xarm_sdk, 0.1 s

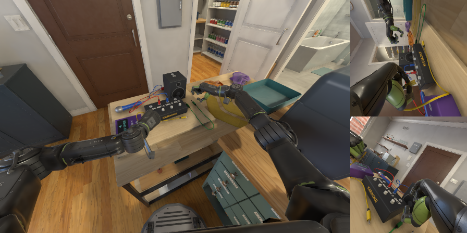R 676 -172 150, 26 58 -77, 41 65 64, 16, tips 17 25 106, 17 69 108, 6 43 74, -10 40 66, -21 39 60. L 524 93 136, 74 36 -56, -53 83 -17, 1, tips 18 -35 106, 19 -55 108, 6 -45 62, -10 -44 56, -22 -42 51. Base. Camera 104 -7 577, 70 -6 -72, -8 -100 0
right.set_servo_cartesian([675.8, -171.9, 150.3, 140.4, -3.9, 151.3])
right.set_gripper_position(140)
right.move_thumb(17.3, 25.3, 106.4)
right.move_index(16.9, 68.9, 108.0)
right.move_middle(6.5, 43.3, 73.7)
right.move_ring(-9.8, 40.1, 65.8)
right.move_little(-21.5, 38.7, 59.8)
left.set_servo_cartesian([524.3, 92.8, 135.6, -163.3, 53.9, -133.6])
left.set_gripper_position(7)
left.move_thumb(18.1, -34.6, 106.0)
left.move_index(18.6, -55.5, 108.0)
left.move_middle(6.1, -45.3, 62.5)
left.move_ring(-10.0, -43.6, 56.0)
left.move_little(-22.1, -42.2, 50.5)
base.move(0.0, 0.0, 0.0)

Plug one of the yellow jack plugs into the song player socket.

right.set_servo_cartesian([675.8, -171.9, 150.3, 140.3, -3.9, 151.2])
right.move_thumb(17.3, 25.2, 106.4)
right.move_index(17.0, 69.5, 108.4)
right.move_middle(6.5, 43.3, 73.8)
right.move_ring(-9.8, 40.1, 65.5)
right.move_little(-21.3, 38.6, 59.8)
left.set_servo_cartesian([529.3, 116.7, 136.7, -167.1, 61.6, -141.3])
left.set_gripper_position(3)
left.move_thumb(19.2, -43.7, 101.8)
left.move_index(20.2, -45.8, 102.5)
left.move_middle(6.1, -45.1, 61.9)
left.move_ring(-10.1, -43.7, 56.1)
left.move_little(-21.5, -41.8, 50.8)
base.move(0.1, -0.1, 0.0)
